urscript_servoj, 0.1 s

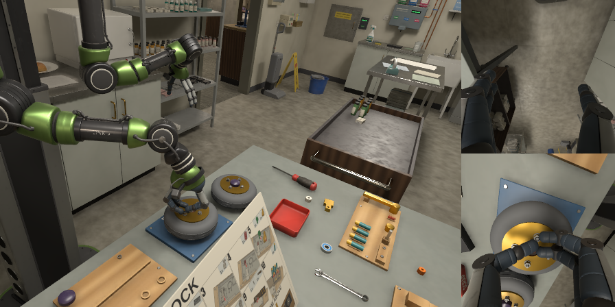R joints -36 15 72 -16 -51 -155, 533 75 78, -1 -1 -100, -96 -29 1, 0, tips 0 -8 129, 12 10 131, -12 4 128. L joints 63 -8 118 -43 -111 -86, 167 550 193, 4 13 -99, -98 17 -1, 126, tips 0 75 145, 12 -74 147, -12 -74 147. Torso joints 845. Base. Camera 879 -457 648, -35 79 -50, 88 46 12
servoj([-0.6232, 0.2650, 1.2637, -0.2755, -0.8914, -2.7117]) # right
rq_move(255) # right
set_thumb([0.000, -0.008, 0.129]) # right
set_index([0.012, 0.010, 0.131]) # right
set_middle([-0.012, 0.004, 0.128]) # right
servoj([1.0983, -0.1318, 2.0651, -0.7460, -1.9305, -1.4951]) # left
rq_move(0) # left
set_thumb([0.000, 0.075, 0.145]) # left
set_index([0.012, -0.074, 0.147]) # left
set_middle([-0.012, -0.074, 0.147]) # left
set_torso([0.845])
set_base([0.000, 0.000, 0.0000])

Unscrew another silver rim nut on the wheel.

servoj([-0.6081, 0.2506, 1.2783, -0.1795, -0.8471, -2.8707]) # right
set_thumb([0.000, -0.003, 0.126]) # right
set_index([0.012, 0.002, 0.127]) # right
set_middle([-0.012, 0.003, 0.128]) # right
servoj([1.0978, -0.1311, 2.0642, -0.7463, -1.9306, -1.4946]) # left
set_base([0.000, 0.000, -0.0006])
